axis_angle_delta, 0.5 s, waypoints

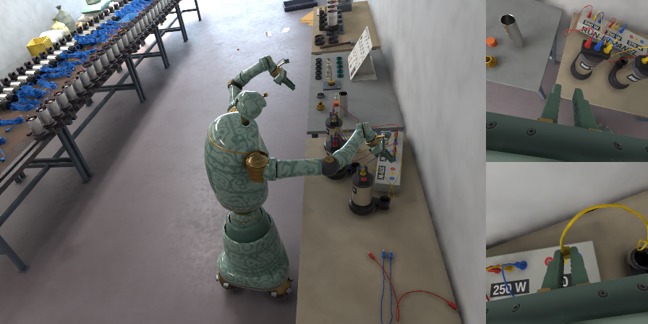R 754 -233 179, 55 -31 -77, -49 -87 0, 12. L 455 346 387, 60 -22 -77, -34 -94 1, 20. Base. Camera -81 -1573 1428, 7 79 -61, 96 -21 -17

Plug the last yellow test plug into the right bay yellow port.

right position: 2.7 1.1 -6.2; rotation: -0.40 -0.65 -0.65 7.1; gripper: 0.0
left position: 0.0 -0.1 0.0; rotation: -0.68 -0.43 -0.59 0.1
base: 0.0 0.1 0.0
